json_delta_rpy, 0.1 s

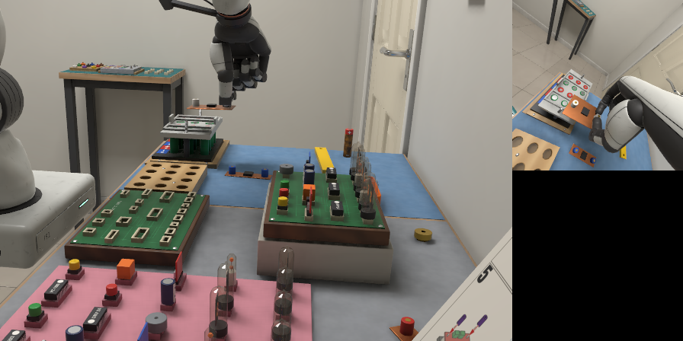R 462 213 125, 1 -2 -100, 4 100 -2, 0, tips 24 51 154, 26 80 157, 9 64 90, -14 60 80, -31 59 72. Base. Camera 610 -862 338, -8 95 -31, 100 9 4

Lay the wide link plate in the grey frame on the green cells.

{"arm": {"position": {"x": -12.9, "y": 17.9, "z": -1.8}, "rotation": {"roll": 0.1, "pitch": 0.2, "yaw": 0.6}}}
